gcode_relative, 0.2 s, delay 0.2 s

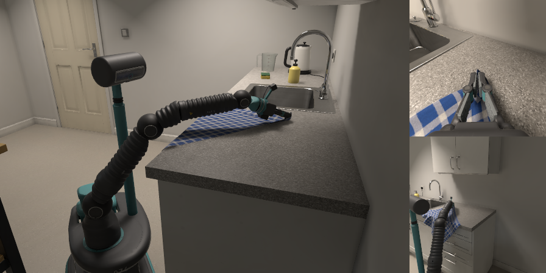R 257 818 936, 18 91 -37, 98 -17 6, 2. Camera 1159 -19 1333, -83 40 -39, 44 90 -1

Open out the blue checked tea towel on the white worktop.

G91 G1 X2.5 Y-11.1 Z12.3 A-1.6 B0.5 C0.0 S0.0
